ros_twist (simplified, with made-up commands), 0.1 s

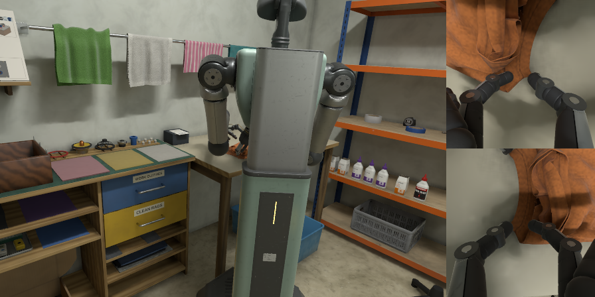R 477 74 802, 44 22 -87, 75 -62 22, 19, tips 0 -19 145, 23 103 129, 0 18 147, -23 102 129. L 557 159 799, 11 -29 -95, -84 48 -25, 18, tips 0 19 145, 23 -103 129, 0 -17 147, -23 -98 133. Base. Camera -1081 218 1286, 96 -3 -29, -1 -100 6

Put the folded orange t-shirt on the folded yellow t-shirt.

right_twist: {linear: {x: -0.005, y: 0.008, z: 0.042}, angular: {x: 0.00, y: 0.00, z: 0.00}}
right_gripper: {position: 0.022}
right_thumb: {thumb_x: 0.000, thumb_y: 0.000, thumb_z: 0.000}
right_index: {index_x: 0.000, index_y: 0.000, index_z: 0.000}
right_middle: {middle_x: 0.000, middle_y: 0.000, middle_z: 0.000}
right_ring: {ring_x: 0.000, ring_y: 0.000, ring_z: 0.000}
left_twist: {linear: {x: 0.000, y: -0.003, z: 0.040}, angular: {x: 0.00, y: 0.00, z: 0.00}}
left_gripper: {position: 0.021}
left_thumb: {thumb_x: 0.000, thumb_y: 0.000, thumb_z: 0.000}
left_index: {index_x: 0.000, index_y: 0.000, index_z: 0.000}
left_middle: {middle_x: 0.000, middle_y: 0.000, middle_z: 0.000}
left_ring: {ring_x: 0.000, ring_y: 0.000, ring_z: 0.000}
cmd_vel: {linear: {x: 0.000, y: 0.000}, angular: {z: 0.00}}
